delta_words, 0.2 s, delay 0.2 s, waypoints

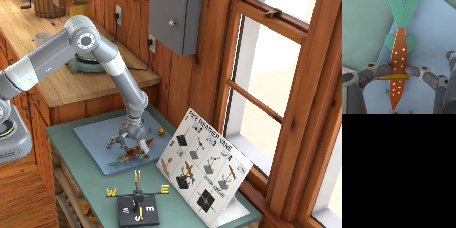R -95 1185 1529, -5 100 3, -82 -6 57, 26, tips 0 -27 158, 30 104 172, 0 23 161, -30 103 172. Base. Camera 1979, 4 54 84, 100 -7 0

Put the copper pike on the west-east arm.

R up 7 tipaway 0 close 14t500514493i500495502m500477487r500496502 B500500500
